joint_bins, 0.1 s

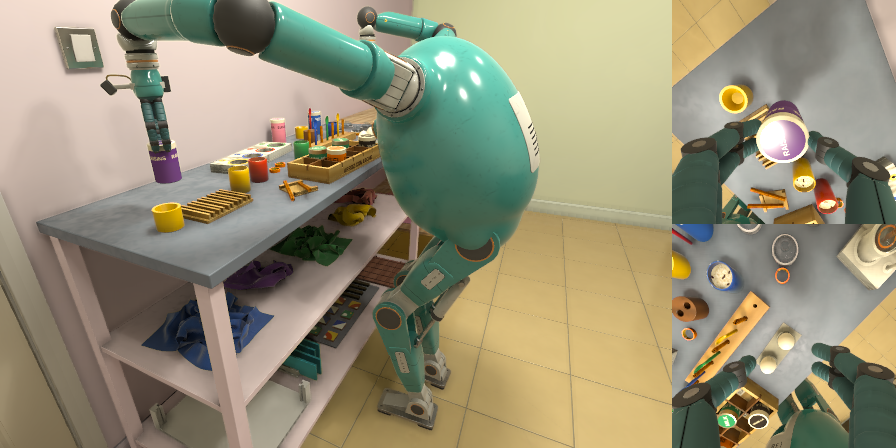R joints 142 108 -94 120 -65 101 0, 374 -364 1043, -1 -1 -100, -74 -67 1, 60, tips 0 -39 145, 12 38 146, -12 38 147. L joints 136 98 -107 84 -72 92 -25, 492 490 1001, 0 1 -100, 81 -59 -1, 48, tips 0 33 145, 12 -32 147, -12 -33 147. Torso joints 400. Base. Camera -236 1030 1167, 44 -80 -41, -88 -47 -3

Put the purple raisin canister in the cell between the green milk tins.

128 128 128 128 128 128 128 122 128 128 128 128 128 128 128 128 128 130 129 132 143 129 129 144 67 128 128 128 128 128 128 128 128 128 128 128 128 128
